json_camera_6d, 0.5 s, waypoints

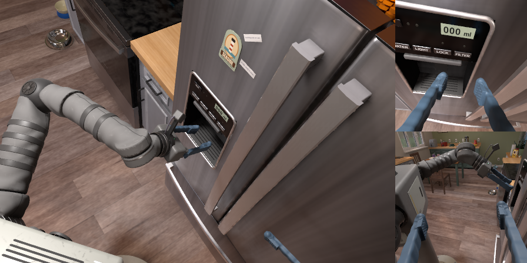R 121 289 642, -79 -41 46, 59 -71 38, 124. L 6 19 902, 61 -8 79, 55 75 -36, 50. Camera 1992, 13 -50 -86
{"right": {"position": [0.121, 0.289, 0.642], "rotation": [-0.170, -0.568, -0.805, 0.588, -0.714, 0.380], "gripper": 0.124}, "left": {"position": [0.006, 0.019, 0.902], "rotation": [0.564, -0.653, -0.506, 0.553, 0.753, -0.356], "gripper": 0.050}}

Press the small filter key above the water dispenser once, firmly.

{"right": {"position": [0.121, 0.289, 0.642], "rotation": [-0.171, -0.569, -0.805, 0.588, -0.714, 0.380], "gripper": 0.124}, "left": {"position": [-0.045, 0.033, 0.843], "rotation": [0.570, -0.654, -0.497, 0.552, 0.753, -0.357], "gripper": 0.122}}
